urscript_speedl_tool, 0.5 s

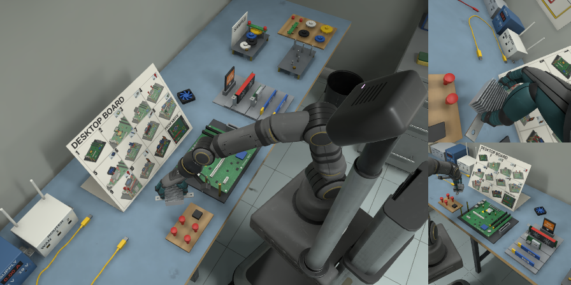R -125 1039 597, 2 100 0, -99 2 -12, 50, tips 13 8 104, 20 71 106, 5 71 105. Base. Camera 1157, 0 79 61, 100 0 0

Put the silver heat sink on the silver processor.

speedl(in_tool([-0.179, -0.128, 0.004, -0.01, 0.01, -0.88]), a=5)
rq_move(141)
set_thumb([0.000, 0.000, 0.000])
set_index([0.000, 0.000, 0.000])
set_middle([0.000, 0.000, 0.000])
set_base([0.000, 0.000, 0.000])
